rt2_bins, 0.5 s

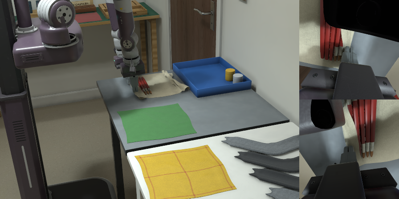R 347 -43 24, 6 7 -100, 100 0 6, 1. L 343 69 17, 8 -7 -99, -100 -1 -8, 1. Base. Camera 21 -1671 766, 21 88 -43, 97 -25 -5

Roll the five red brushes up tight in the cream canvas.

0 128 127 136 128 130 129 239 128 128 138 128 128 128 240 128 128 128
